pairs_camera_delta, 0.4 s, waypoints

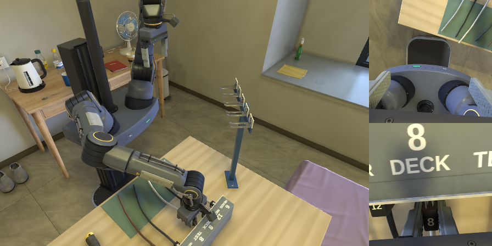R 28 371 859, 0 79 62, -66 46 -59, 17. L -112 -252 890, 0 79 61, -49 54 -69, 110. Base. Camera 858, 0 -79 -61

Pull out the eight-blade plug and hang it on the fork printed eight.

R: position x=-16 y=-133 z=-52 rotation rx=-14.1 ry=+3.3 rz=-22.0 grip=-17 | L: position x=+0 y=+0 z=+0 rotation rx=-0.1 ry=+0.0 rz=+0.0 | base forward=+0 left=+0 turn_left=+0.0
